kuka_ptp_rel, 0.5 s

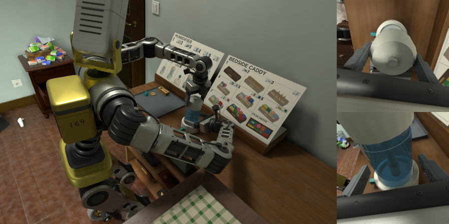R joints 63 30 -86 67 -29 58 80, 480 -5 78, -16 94 -31, 99 16 0, 95. L joints 94 9 -92 76 92 -94 155, 478 10 170, 0 8 -100, 100 -3 0, 80. Torso joints 387. Base. Camera -99 -660 759, 43 67 -60, 87 -50 6

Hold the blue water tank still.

R: PTP_REL {A1 -0.32, A2 -1.13, A3 -0.19, A4 -0.06, A5 -0.24, A6 -1.13, A7 0.12}
L: PTP_REL {A1 -1.73, A2 2.68, A3 1.11, A4 2.31, A5 -0.34, A6 3.21, A7 -0.25}
L: GRIP(75.0)
